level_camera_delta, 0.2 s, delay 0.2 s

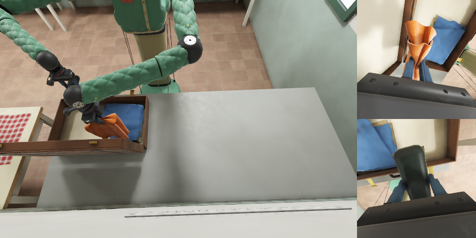R -673 822 631, 0 100 0, -100 0 -6, 60. L -405 744 358, 0 100 0, -7 0 100, 15. Base. Camera 1894, -2 90 43, 100 2 0

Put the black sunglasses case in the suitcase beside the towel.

R501499500500500500490 L501500500500500500494 B492429494
